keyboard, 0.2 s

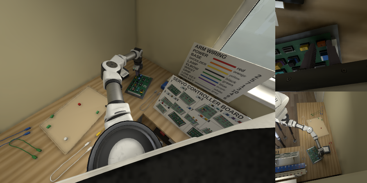R 1 634 660, 0 100 0, 42 0 91, 25. Base. Head -15 55. Camera 689, 0 82 57, 100 0 0

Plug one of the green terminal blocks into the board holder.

> a11 r11 s13 e3
